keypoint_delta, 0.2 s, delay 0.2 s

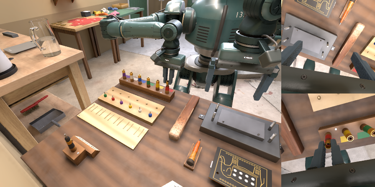R 102 359 547, 0 100 0, -82 0 57, 13. L 236 255 327, 0 100 0, -93 0 37, 110. Base. Camera 455, -3 61 79, 100 5 0

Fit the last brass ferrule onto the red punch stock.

R500510500489501507511501492 L500500500
